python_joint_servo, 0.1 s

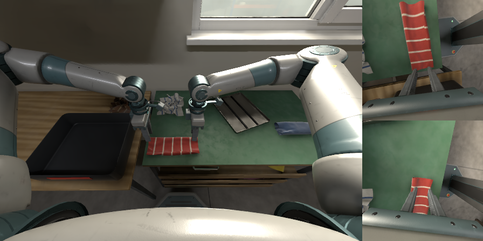R joints 93 25 -103 122 -87 78 5, 439 -63 106, -11 -1 -99, -99 0 11, 35. L joints 101 38 -114 128 93 -72 -2, 436 160 106, -11 0 -99, -99 -1 11, 35. Torso joints 704. Base. Head 0 52. Camera 130 1 622, 61 0 -79, 0 -100 0
right.servo_j([1.630, 0.438, -1.804, 2.129, -1.524, 1.360, 0.094])
right.gripper.move(0.035)
left.servo_j([1.761, 0.656, -1.982, 2.237, 1.619, -1.251, -0.040])
left.gripper.move(0.035)
torso.move(0.704)
base.move(0.000, 0.000, 0.000)
head.move(0.001, 0.908)

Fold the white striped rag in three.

right.servo_j([1.633, 0.395, -1.795, 1.964, -1.539, 1.362, -0.022])
left.servo_j([1.762, 0.626, -1.972, 2.082, 1.618, -1.253, -0.156])
torso.move(0.706)
head.move(0.004, 0.907)
